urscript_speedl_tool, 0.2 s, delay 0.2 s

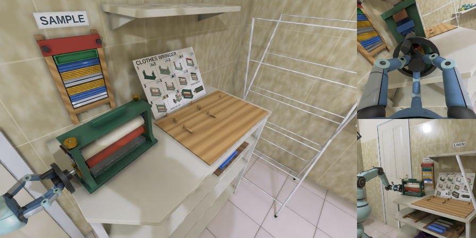R -341 452 279, 62 -1 79, 49 79 -37, 29, tips 0 -22 146, 19 11 146, -19 11 146. Base. Camera 524, 2 60 80, 100 -3 0

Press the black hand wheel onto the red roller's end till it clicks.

speedl(in_tool([-0.002, -0.003, 0.003, 0.00, 0.00, 0.00]), a=5)
rq_move(229)
set_thumb([0.000, 0.000, 0.000])
set_index([0.000, 0.000, 0.000])
set_middle([0.000, 0.000, 0.000])
set_base([0.000, 0.000, 0.00])
